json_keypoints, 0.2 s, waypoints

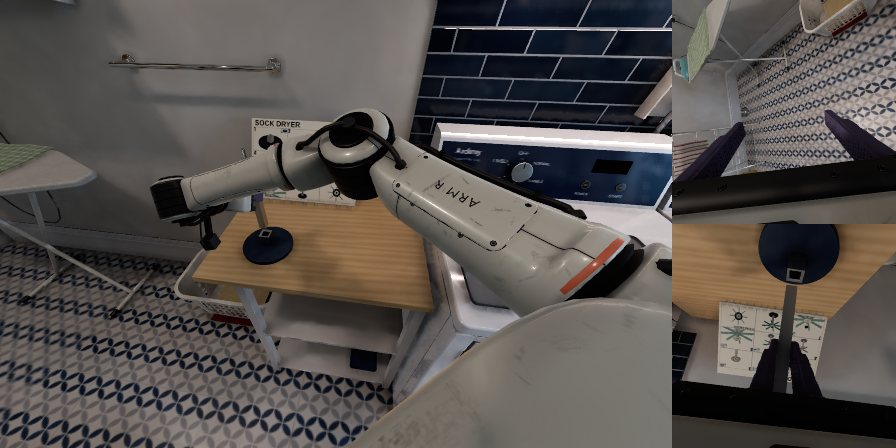R 703 -131 111, 63 -54 -56, 65 76 0, 19. L 382 538 209, 68 20 -71, -51 -56 -65, 128. Base. Camera 142 -43 483, 64 -39 -67, -52 -85 0
{"right": {"points": [627.8, -65.6, 177.2, 690.6, -145.7, 110.7, 716.2, -115.8, 110.5]}, "left": {"points": [301.0, 513.6, 294.2, 344.3, 496.1, 161.2, 420.0, 579.5, 257.2]}, "base": [0.0, 0.0, 0.000]}

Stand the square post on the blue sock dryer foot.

{"right": {"points": [633.7, -64.7, 150.5, 702.7, -137.7, 84.1, 715.9, -122.4, 84.1]}, "left": {"points": [300.8, 515.9, 295.2, 343.2, 496.6, 162.2, 420.3, 580.2, 256.9]}, "base": [0.3, 0.1, 0.000]}
